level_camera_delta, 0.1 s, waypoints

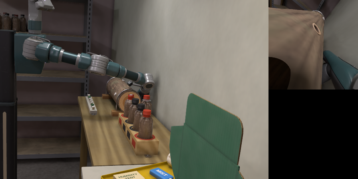R 61 473 1814, -4 100 6, -16 -6 99, 27, tips 15 24 124, 24 66 125, 6 67 125, -10 40 62, -21 40 56. Base. Camera 489, 1 20 98, 100 -7 0

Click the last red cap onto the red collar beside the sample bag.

R500495501502500499486t502519495i499491497m500493497r500500497l500500498 B500500501
